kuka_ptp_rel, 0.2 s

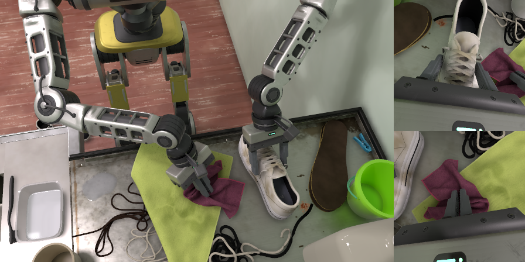R joints 65 4 -69 76 -137 68 30, 558 102 907, 47 35 -81, 60 -80 0, 6. L joints -53 137 33 110 -116 42 84, 535 270 944, 57 7 -82, 11 -99 0, 69. Torso joints 400. Camera 795 -4 1741, -44 12 -89, 20 98 4

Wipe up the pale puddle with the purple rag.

R: GRIP(7.0)
L: GRIP(59.3)
